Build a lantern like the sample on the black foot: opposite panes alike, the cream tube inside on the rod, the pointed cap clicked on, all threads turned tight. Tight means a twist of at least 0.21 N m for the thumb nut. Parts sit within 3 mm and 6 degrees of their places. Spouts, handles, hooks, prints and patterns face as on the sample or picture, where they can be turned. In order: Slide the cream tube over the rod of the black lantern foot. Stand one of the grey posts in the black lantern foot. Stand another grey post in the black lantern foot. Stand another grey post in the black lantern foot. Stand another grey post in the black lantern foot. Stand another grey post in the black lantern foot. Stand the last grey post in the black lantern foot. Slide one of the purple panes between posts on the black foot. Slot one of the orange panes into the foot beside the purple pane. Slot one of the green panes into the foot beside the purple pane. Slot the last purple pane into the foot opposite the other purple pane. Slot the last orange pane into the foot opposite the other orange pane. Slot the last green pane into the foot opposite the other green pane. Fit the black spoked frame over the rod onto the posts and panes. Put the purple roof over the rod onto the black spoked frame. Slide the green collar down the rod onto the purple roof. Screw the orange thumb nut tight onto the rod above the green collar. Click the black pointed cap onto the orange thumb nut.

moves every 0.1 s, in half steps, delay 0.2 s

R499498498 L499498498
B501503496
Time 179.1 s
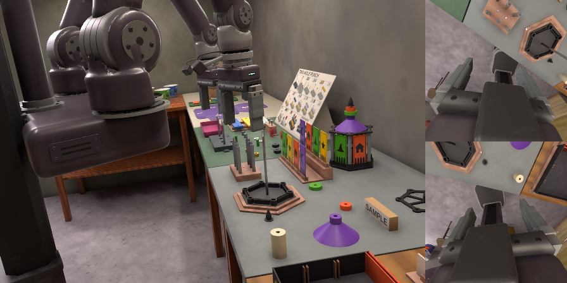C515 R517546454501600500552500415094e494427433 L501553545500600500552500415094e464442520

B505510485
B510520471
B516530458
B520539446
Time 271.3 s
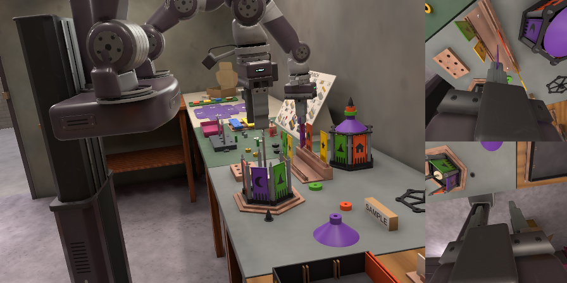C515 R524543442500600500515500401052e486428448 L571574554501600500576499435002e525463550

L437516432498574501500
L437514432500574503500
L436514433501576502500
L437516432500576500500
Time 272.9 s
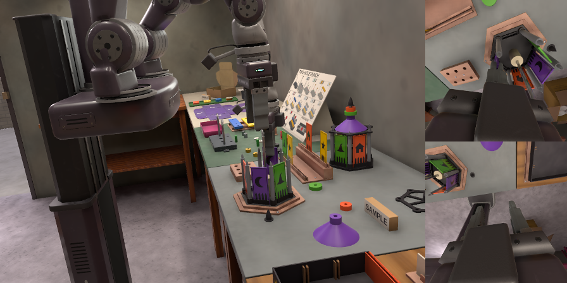C515 R524543442500600500515500401052e486428448 L539585516500600500460500408002e518462524

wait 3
L498500501
L498502501
L498506501
L498508501
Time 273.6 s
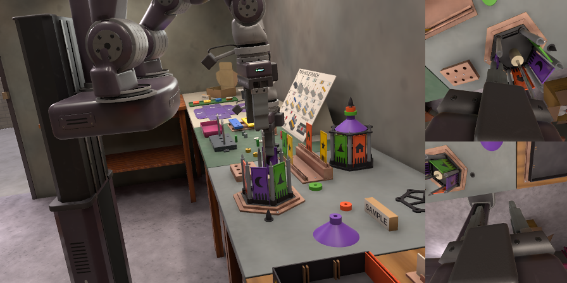C515 R524543442500600500515500401052e486428448 L539585516500600500460500408002e518462524

L498510501
L500510500
L500510500
L498510501
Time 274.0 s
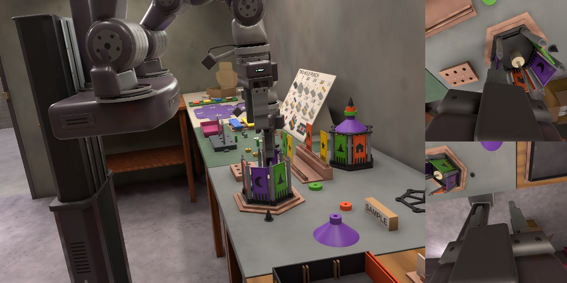C515 R524543442500600500515500401052e486428448 L539587516500600500460500408002e519464524

L497510502
L498508501
hold
hold
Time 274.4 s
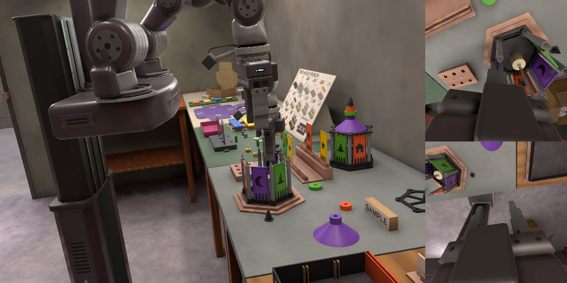C515 R524543442500600500515500401052e486428448 L539590516500600500460500408002e519466523

L497500500500500497525
hold
L498500501500500500500
hold
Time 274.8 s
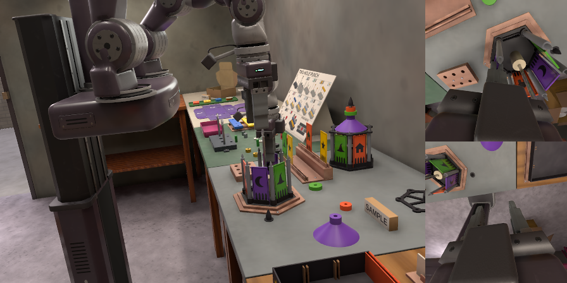C515 R524543442500600500515500401052e486428448 L539590516501600500460500408026e519466523

L498496501
L498472501
L501444504500502500500
L517430525500516500500
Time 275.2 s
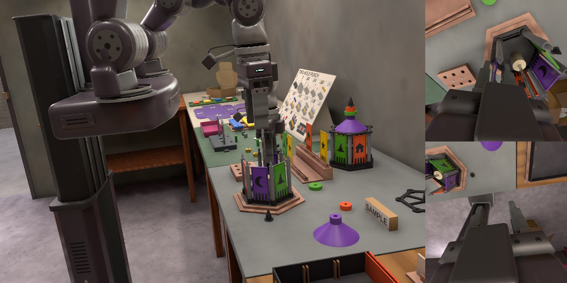C515 R524543442500600500515500401052e486428448 L539590516501600500460500408027e519465523

L539430551500534500500
L553434568500544500500
L559440573500546500500
L559442576501548502500
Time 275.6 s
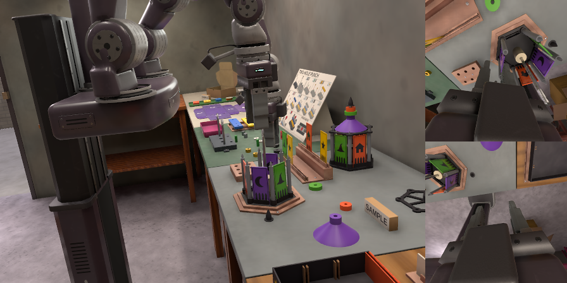C515 R524543442500600500515500401052e486428448 L545575523501600500446500416027e516454532

L562444576503548500500
L563456578502548499500
L567472582502550499500
L569486586502550499500
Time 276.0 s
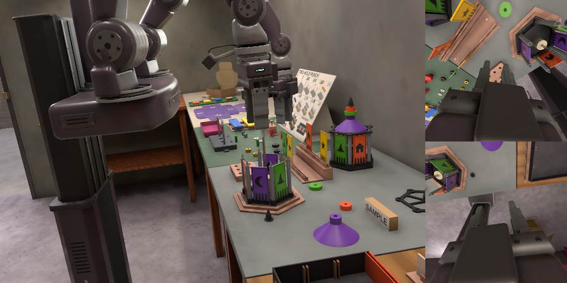C515 R524543442500600500515500401052e486428448 L558563539501600499420500439027e517450544

L570496587503548500500
L567514582502546499500
L559532576502542499500
L540562552502528499500
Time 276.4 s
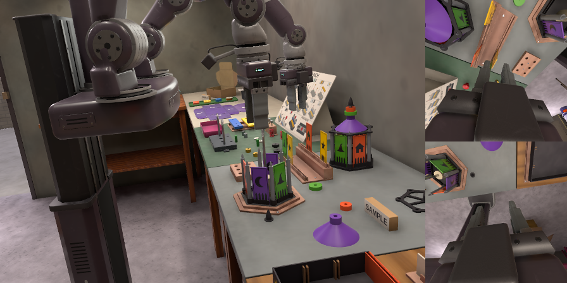C515 R524543442500600500515500401052e486428448 L573561556500600500404500471027e523458554

L518590524502512499500
L502590506
L497568500
L496540498
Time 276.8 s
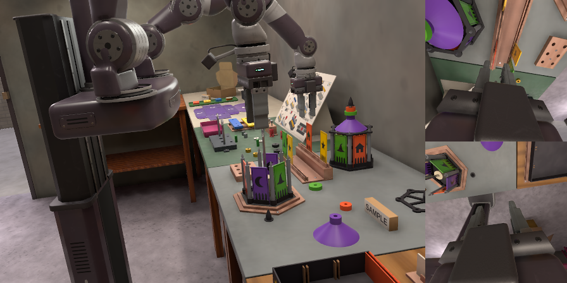C515 R524543443500600500515500401052e486428448 L580576566500600500401500488027e529474558

hold
hold
hold
hold
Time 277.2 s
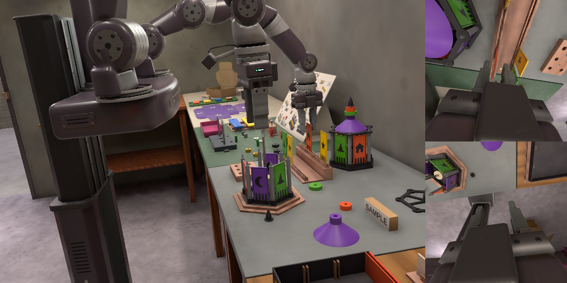C515 R524543442500600500515500401052e486428448 L580583565500600500401501488027e530478558

L500498500500500500474
hold
L497498500
hold
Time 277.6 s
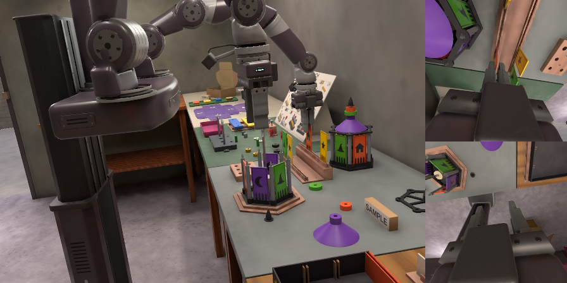C515 R524543442500600500515500401052e486428448 L580583566500600500401501488002e530478558

hold
hold
L499474498500498500500
L495456494499490498500
L486466475499464498500
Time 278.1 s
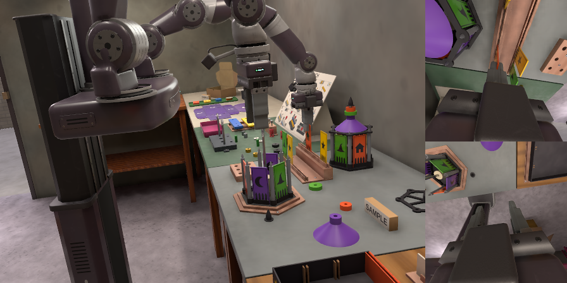C515 R524543442500600500515500401052e486428448 L580582565500600500401500487002e530476558

L478488456500438500500
L477500447500424500500
L477502447500422500500
L475502448498422501500
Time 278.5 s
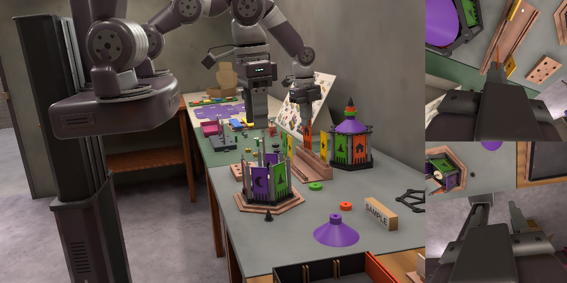C515 R524543442500600500515500401052e486428448 L576578558501600500413501451002e528470554

L475502448498422501500
L474504447498420501500
L475502448500422500500
L474504450500422500500
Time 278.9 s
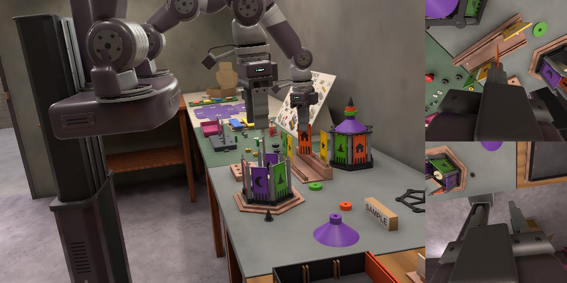C515 R524543442500600500515500401052e486428448 L572579546501600500455501411002e527468547

L475502448499422498500
L475504448497422500500
L475502448498420501500
L476502450498422501500
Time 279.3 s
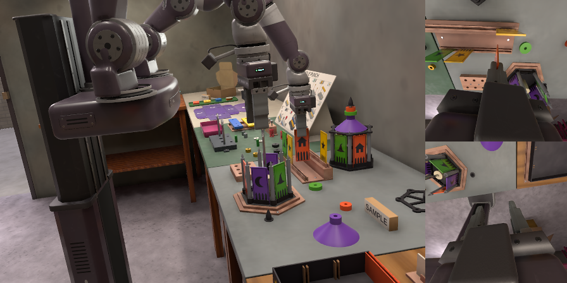C515 R524543442500600500515500401052e486428448 L567580535501600500512500401002e525466539

L475504448497422500500
L475504448499422498500
L475502448500422500500
L475502448498422501500
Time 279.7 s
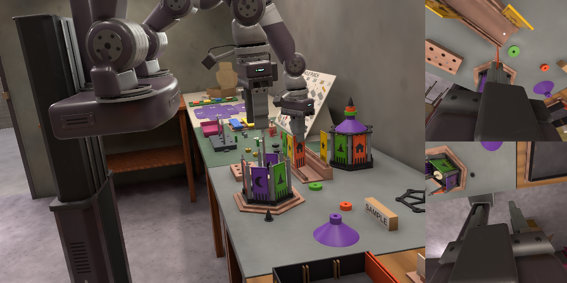C515 R524543442500600500515500401052e486428448 L562581524501600500564499423002e523466532

L475502448497422500500
L475504448499420498500
L475504451498424501500
L471506456498432501500
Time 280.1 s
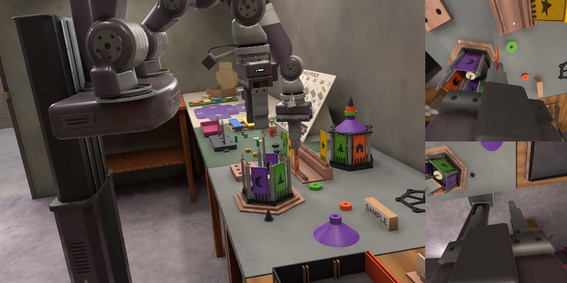C515 R524543442500600500515500401052e486428448 L557582512501600500596499472002e521466524

L467506465500444500500
L463510478500468500500
L464512490
L476508498
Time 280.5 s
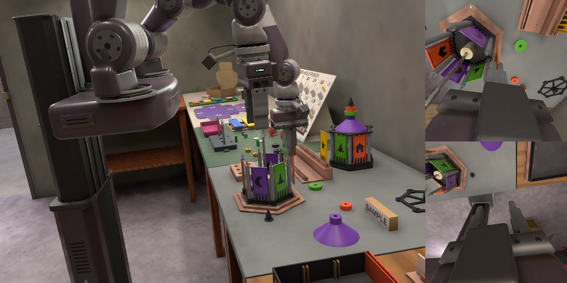C515 R524543442500600500515500401052e486428448 L551584504501600500599499511002e519466519

L490502500497500500500
hold
L497498502500500500500
hold
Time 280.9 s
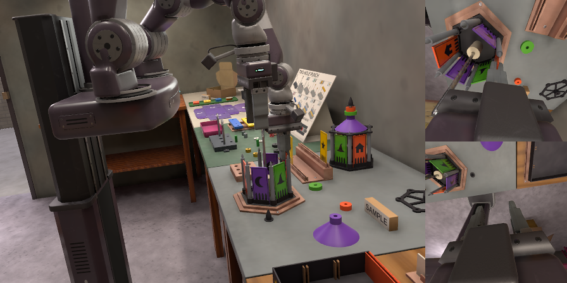C515 R524543442500600500515500401052e486428448 L548585504501600499599499511002e518466518

L498498501
hold
L498500501
L498504501
L498508501
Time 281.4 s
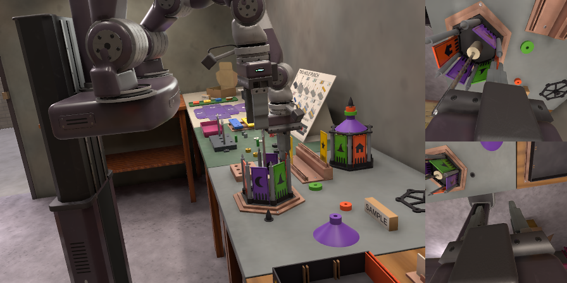C515 R524543442500600500515500401052e486428448 L548585504501600500599499511002e518466518

L498508501
L497510502
L497510502
L498510501
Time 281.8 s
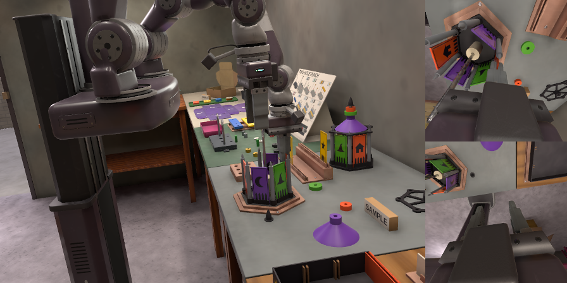C515 R524543442500600500515500401052e486428448 L548587504501600500599499511002e519468518

L498510501
L498510501
hold
hold
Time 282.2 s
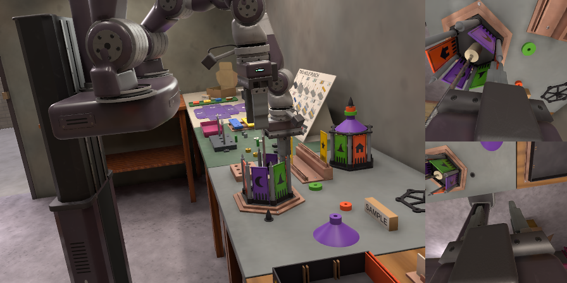C515 R524543442500600500515500401052e486428448 L548590504501600500599499511002e519470517

hold
hold
hold
hold
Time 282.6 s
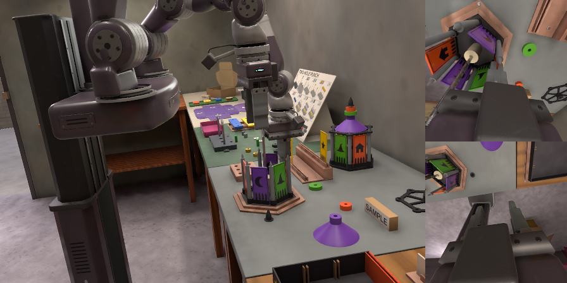C515 R524543442500600500515500401052e486428448 L548590504501600500599499511002e519470517

hold
hold
hold
hold
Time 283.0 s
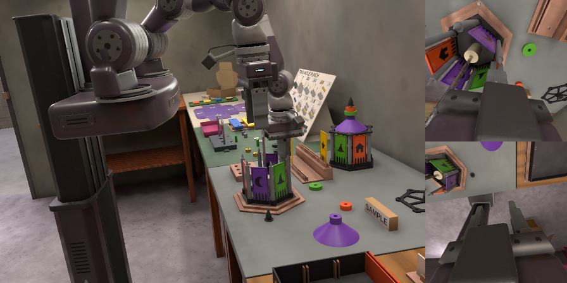C515 R524543442500600500515500401052e486428448 L548590504501600500599499511002e519470517

hold
hold
L498500501500500500525
hold
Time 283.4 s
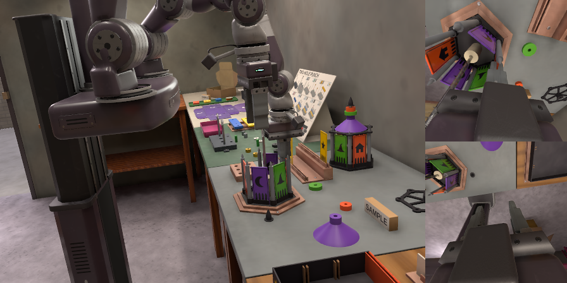C515 R524543442500600500515500401052e486428448 L548590504501600500599499511002e519470517

hold
hold
L497496500
L498474501
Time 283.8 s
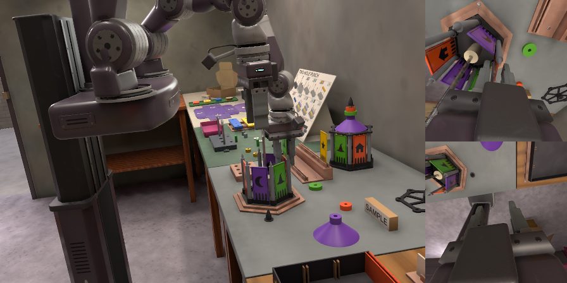C515 R524543442500600500515500401052e486428448 L548590504500600500599500511027e519470517

L498448504
L494442535
L492452572
L494464596
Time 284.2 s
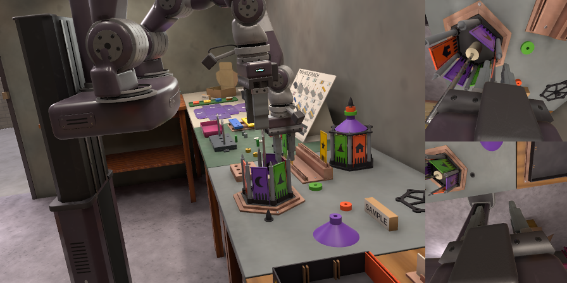C515 R524543442500600500515500401052e486428448 L548583505501600499599499511027e517463520

L494472606
L494474606
L494474606
L501478606
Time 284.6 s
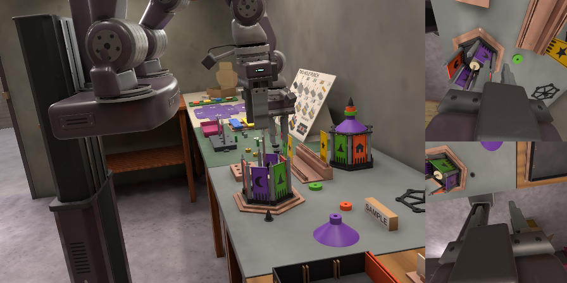C515 R524543442500600500515500401052e486428448 L546576525501600499599499511027e516455534

L510484604
L523490604
L534494603
L540498601503498500500
